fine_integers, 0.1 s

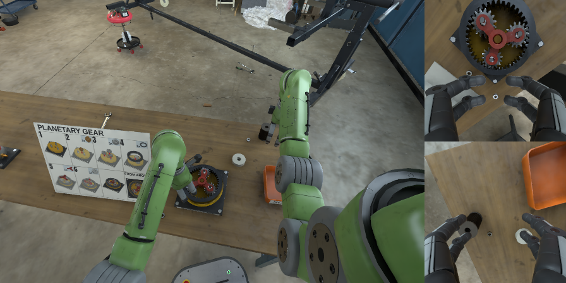R 549 -395 131, 0 0 -100, -82 57 0, 98, tips 19 -58 147, 18 55 147, -18 55 147, -18 -54 147. L 399 23 115, 1 -1 -100, -92 -39 0, 30, tips 19 23 130, 18 -23 130, -18 -23 130, -18 23 130. Base. Head -13 53. Camera 105 -18 753, 59 -14 -80, -23 -97 0
54901,-39535,13070,14573,-27816,-43,9760,1857,-5816,14681,1842,5544,14704,-1842,5474,14681,-1842,-5434,14657,39950,2305,11544,26117,-17388,189,2994,1879,2322,13033,1842,-2271,13041,-1842,-2343,13005,-1842,2275,13041,0,0,0,-2302,9195

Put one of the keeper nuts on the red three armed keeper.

54922,-39539,13069,14570,-27817,-30,8242,1857,-5116,14682,1842,4444,14704,-1842,4374,14581,-1842,-4234,14457,38167,5672,11499,27589,-15076,1,2956,1878,2522,13033,1842,-2171,13045,-1842,-2243,13005,-1842,2174,13045,6,1,0,-2295,9195
